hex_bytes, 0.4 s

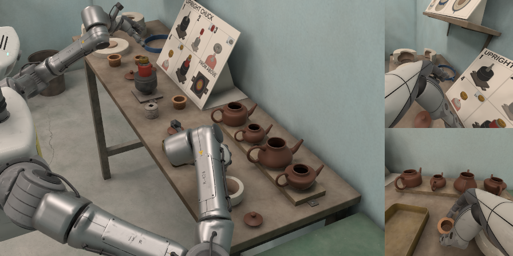R 32 884 1116, -13 86 50, 97 0 25, 26, tips 13 18 134, 17 73 135, 7 47 77, -11 44 68. L -208 734 1705, 73 67 14, 19 0 -98, 104, tips 9 10 133, 25 -112 135, 7 -113 135, -11 -113 131. Base. Camera 1766, -1 56 83, 100 3 0

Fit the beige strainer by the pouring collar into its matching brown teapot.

85882D79E800800800E448008008008017F27FF8018027DE80080E7C1800800800800800800000800800800800800800800800800800800800800800800
